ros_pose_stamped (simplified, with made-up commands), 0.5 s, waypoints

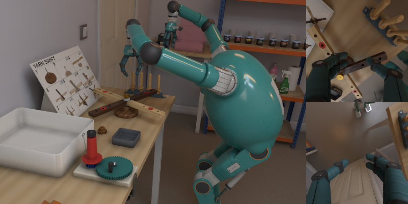R 419 -320 237, 1 0 -100, 41 91 1, 42, tips 0 -30 145, 12 29 147, -12 29 147. L 528 114 166, 0 2 -100, -79 -62 -1, 43, tips 0 31 145, 12 -30 147, -12 -29 146. Base. Camera 78 1530 617, 21 -90 -38, -97 -25 6
right_pose: {position: {x: 0.4195, y: -0.3201, z: 0.2373}, orientation: {x: 0.211, y: 0.977, z: 0.003, w: 0.004}}
right_gripper: {position: 0.0416}
right_thumb: {thumb_x: 0.0000, thumb_y: -0.0298, thumb_z: 0.1452}
right_index: {index_x: 0.0115, index_y: 0.0288, index_z: 0.1468}
right_middle: {middle_x: -0.0115, middle_y: 0.0290, middle_z: 0.1466}
left_pose: {position: {x: 0.5280, y: 0.1143, z: 0.1662}, orientation: {x: -0.899, y: 0.438, z: 0.005, w: 0.006}}
left_gripper: {position: 0.0434}
left_thumb: {thumb_x: 0.0000, thumb_y: 0.0310, thumb_z: 0.1455}
left_index: {index_x: 0.0115, index_y: -0.0297, index_z: 0.1465}
left_middle: {middle_x: -0.0115, middle_y: -0.0294, middle_z: 0.1463}
base: {forward: 0.0000, left: 0.0000, turn_left: 0.000}

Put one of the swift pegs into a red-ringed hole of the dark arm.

right_pose: {position: {x: 0.4195, y: -0.3202, z: 0.2370}, orientation: {x: 0.211, y: 0.977, z: 0.004, w: 0.003}}
right_gripper: {position: 0.0420}
right_thumb: {thumb_x: 0.0000, thumb_y: -0.0295, thumb_z: 0.1451}
right_index: {index_x: 0.0115, index_y: 0.0286, index_z: 0.1467}
right_middle: {middle_x: -0.0115, middle_y: 0.0294, middle_z: 0.1466}
left_pose: {position: {x: 0.5464, y: 0.0206, z: 0.1689}, orientation: {x: -0.991, y: 0.130, z: 0.001, w: 0.009}}
left_gripper: {position: 0.0436}
left_thumb: {thumb_x: 0.0000, thumb_y: 0.0311, thumb_z: 0.1454}
left_index: {index_x: 0.0115, index_y: -0.0298, index_z: 0.1464}
left_middle: {middle_x: -0.0115, middle_y: -0.0295, middle_z: 0.1462}
